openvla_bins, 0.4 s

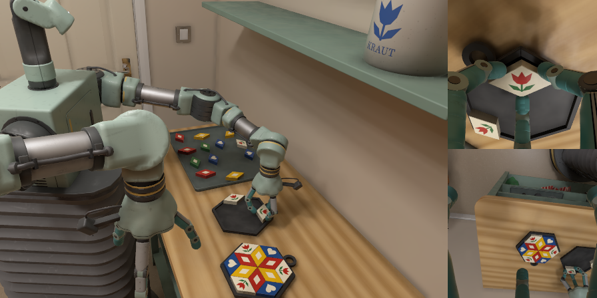R -124 191 581, -4 86 51, 2 -51 86, 142, tips 0 -82 147, 71 41 147, -71 41 147. L 129 199 1074, -4 86 51, 37 49 -79, 41, tips 0 28 146, 25 -15 146, -26 -15 146. Base. Camera 749, 4 -86 -51

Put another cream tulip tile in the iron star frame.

128 128 128 128 128 128 255 128 128 128 128 128 128 128 128 128 131 130 129 128 128 128 74 128 133 130 135 126 130 120 124 130 128 128 128
